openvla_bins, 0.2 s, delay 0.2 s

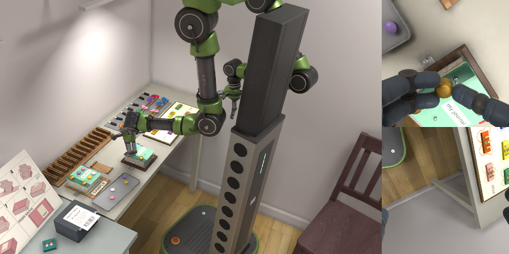R 162 -107 1843, -39 56 73, -68 -71 18, 126, tips 0 -75 146, 12 74 147, -12 74 147. L -289 119 1668, -8 81 59, -42 -56 71, 11, tips 0 15 129, 12 -13 131, -12 -13 130. Base. Camera 1179, 8 -80 -59

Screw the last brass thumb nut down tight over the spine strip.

128 128 128 128 128 128 255 128 128 128 128 128 128 128 128 128 128 128 128 128 128 128 0 128 128 128 128 129 127 128 128 128 128 128 128
